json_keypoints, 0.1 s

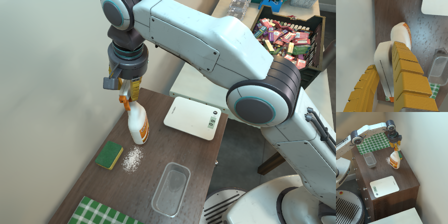R 524 344 288, 17 12 -98, -42 -89 -19, 36. Camera 158 366 668, 54 -20 -82, -38 -93 -2
{"arm": {"points": [504.0, 329.1, 405.4, 536.3, 369.0, 293.3, 512.4, 318.9, 282.8]}}

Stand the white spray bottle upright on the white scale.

{"arm": {"points": [503.1, 329.0, 407.7, 528.1, 353.8, 292.5, 518.9, 334.5, 288.4]}}
